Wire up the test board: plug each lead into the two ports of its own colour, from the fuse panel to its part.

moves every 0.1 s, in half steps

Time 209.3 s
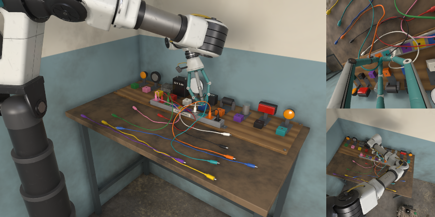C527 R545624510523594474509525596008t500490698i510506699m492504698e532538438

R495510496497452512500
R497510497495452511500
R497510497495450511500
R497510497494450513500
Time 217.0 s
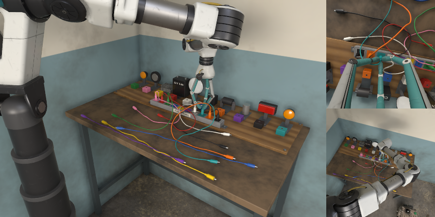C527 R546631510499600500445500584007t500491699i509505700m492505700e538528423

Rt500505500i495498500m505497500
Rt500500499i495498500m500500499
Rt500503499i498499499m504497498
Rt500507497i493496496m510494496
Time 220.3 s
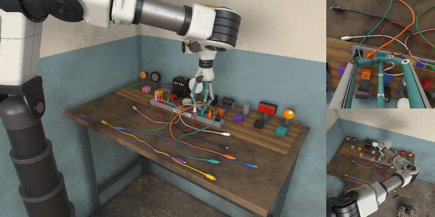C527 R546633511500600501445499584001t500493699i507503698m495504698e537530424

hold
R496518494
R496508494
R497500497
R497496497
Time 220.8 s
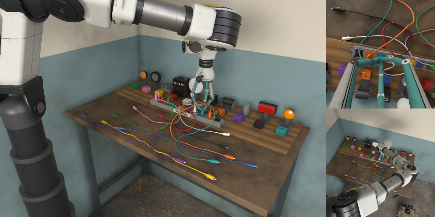C527 R546633511500600501445499584001t500493699i507504699m495504699e537530424

R497494497
R497492497
hold
hold
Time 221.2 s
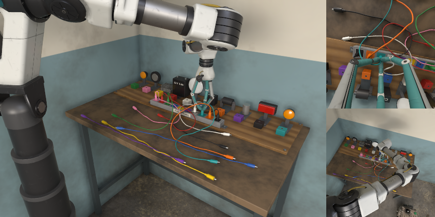C527 R546633511499600500445500584002t500493699i507504699m495504700e537529424

Rt500506498i493496498m507495497
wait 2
R496496498
hold
Rt500502499i497498498m503497498
R496498498t500494499i504502499m495502499
R496496498t500489500i509505500m490505500
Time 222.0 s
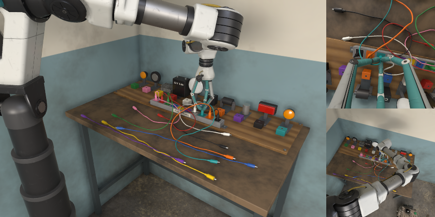C527 R546633511499600500445500584004t500491699i508504699m493505699e537529424

R496488498t500488500i510506500m489505500
R493464497t500493501i506504501
R486438496t500498500m498501500
R463416490
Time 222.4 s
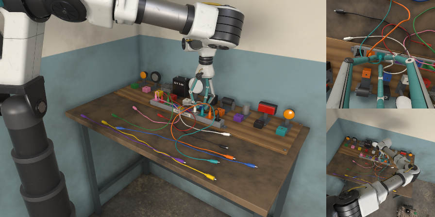C527 R545630511499600500445500584026t500480700i517510700m483509699e538527423

R433408484501502503500
R402418480501504509500
R380434475500506511500
R367454471498506514500
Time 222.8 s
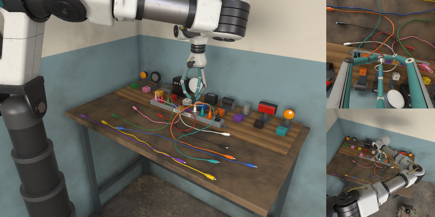C527 R535617509498600501446498584026t500480699i517510700m483509699e540521418

R360470470498506514500
R359482469498506514500e502486494
R357490469501506513500e501490498
R357496469501506513500
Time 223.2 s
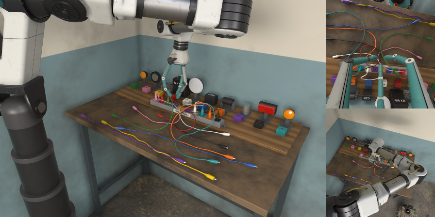C527 R511613504490599500450495586026t500480699i517510700m483509699e540519417

R355504468501506513500
R355512468499506513500
R357520469499506513500
R358530471501506513500
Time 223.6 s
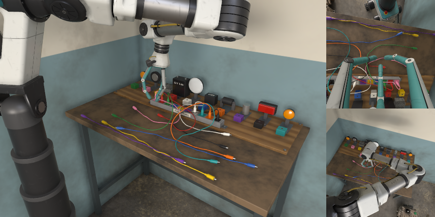C527 R488614499484599501453492588026t500480699i517510700m483509699e539522418

R362540471500506515500
R374554474502506516500
R388568476501508518500
R415578481500508515500
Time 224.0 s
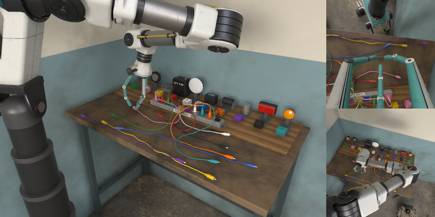C527 R467622495476597502457488590026t500480699i517510700m484509699e537531422

R441582485501506513500
R467576490
R483566495
R491544496
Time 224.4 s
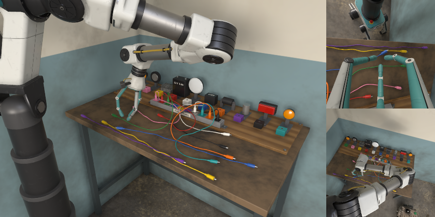C527 R460634493470596502460486591026t500480699i517510700m484509699e535538423

hold
hold
hold
hold
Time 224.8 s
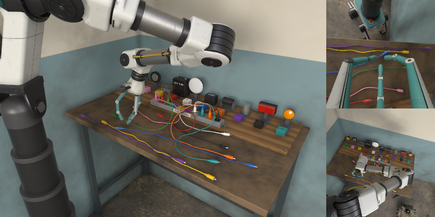C527 R459637493470595503460485591026t500480699i517510700m484509699e534540423

R485508500500504500500t500502500i497498500m502499500
R469520502500508500500t500504499i494496498m506497498
R460532502500508500500t500517494i478487491m521488491
R460536502501508498500t500501500i498499500m501499500
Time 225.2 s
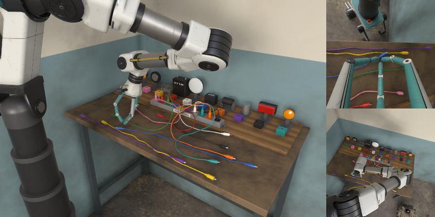C527 R456641494470595503464485592000t500492696i505502695m495502695e533543424

R469534502t500511497i486492495m513492496
R476530500t500494503i508506503m492505504
R487522501500502500500t500495502i508505503
R492516499
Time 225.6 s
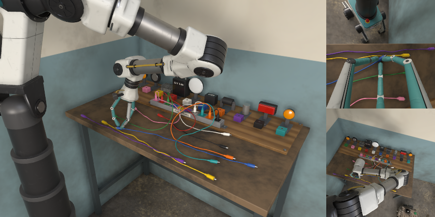C527 R452645494471596504465485593015t500486699i512507699m488506699e530548425

R496514498
R496514498
R494514498
R490512498
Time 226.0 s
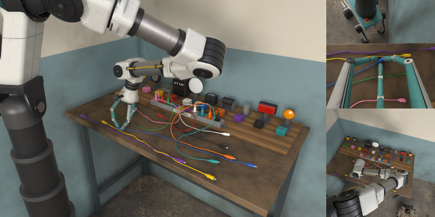C527 R452647495470595504465485593017t500485699i512508699m487507699e530549426

R487508499i502500501
R486508498
Ri504501502
Ri505502503
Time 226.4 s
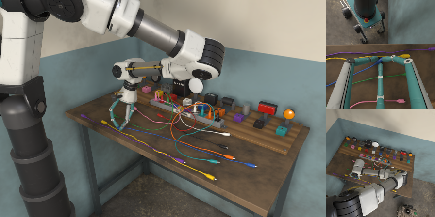C527 R451647495470595505465485593016t500485699i511506697m487507699e529550426

Ri506503504
hold
hold
hold
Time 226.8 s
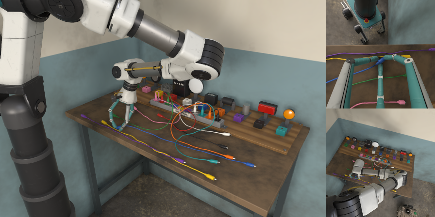C527 R450648495470595504465485593020t500485699i517508701m487507699e529550426

Rt500499501i498500500
hold
R496500498i497500500
R498490499i496500500
